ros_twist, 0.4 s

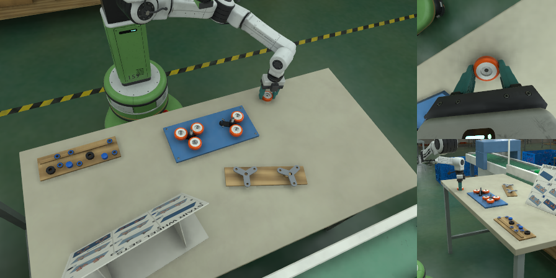R 559 508 16, 0 0 -100, 30 95 0, 53. Base. Camera 1234 -175 1041, -45 27 -85, 39 92 8

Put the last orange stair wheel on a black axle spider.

twist: {linear: {x: 0.003, y: -0.019, z: 0.167}, angular: {x: -0.01, y: 0.00, z: -0.38}}
gripper: {position: 0.043}
cmd_vel: {linear: {x: 0.000, y: 0.000}, angular: {z: 0.000}}
